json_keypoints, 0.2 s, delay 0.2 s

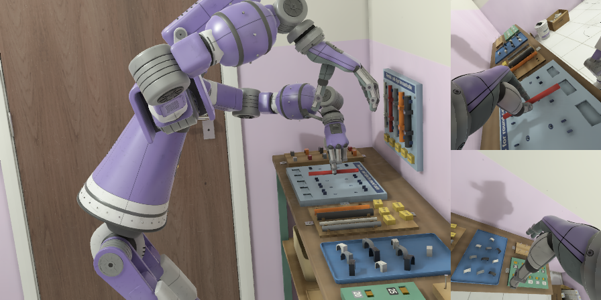R 422 -414 359, 0 0 -100, 96 -29 0, 96, tips 15 -12 123, 21 106 124, 4 106 125, -13 107 122. L 499 156 51, 0 0 -100, 0 100 0, 0, tips 15 -36 124, 16 -56 126, 6 -44 63, -10 -43 56. Base. Camera 154 -1756 626, 1 97 -25, 100 -3 -8
{"right": {"points": [422.1, -414.1, 478.8, 367.0, -396.7, 358.7, 477.9, -430.6, 358.9], "thumb": [15.0, -12.0, 123.1], "index": [21.1, 105.6, 124.2], "middle": [4.0, 106.3, 125.3], "ring": [-12.5, 106.7, 121.6]}, "left": {"points": [498.6, 156.9, 171.5, 498.8, 166.5, 51.4, 498.7, 146.5, 51.5], "thumb": [14.8, -36.0, 123.9], "index": [15.9, -56.2, 126.0], "middle": [6.3, -44.4, 63.0], "ring": [-10.2, -42.7, 55.6]}, "base": [0.0, 0.0, 0.000]}

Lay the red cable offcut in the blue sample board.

{"right": {"points": [422.2, -414.0, 478.9, 367.0, -396.7, 358.8, 477.9, -430.7, 359.0], "thumb": [14.9, -12.0, 123.1]}, "left": {"points": [510.9, 256.8, 169.5, 511.0, 266.2, 49.5, 510.9, 246.2, 49.6], "thumb": [17.0, -50.6, 119.1], "index": [19.2, -40.7, 119.9], "middle": [6.3, -44.9, 62.8], "ring": [-10.2, -42.7, 55.5]}, "base": [0.1, 0.3, 0.000]}
